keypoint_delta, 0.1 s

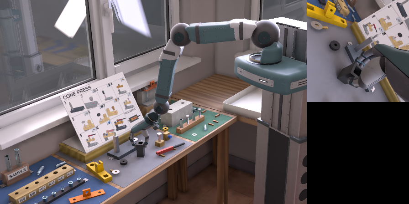R -114 1008 1849, 1 100 6, -97 0 24, 31, tips 15 22 124, 24 67 126, 7 68 125. Base. Camera 1070, -2 39 92, 100 5 0

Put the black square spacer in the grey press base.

R500497500484499504515499496t501514497i499493498m499496499 B500500500
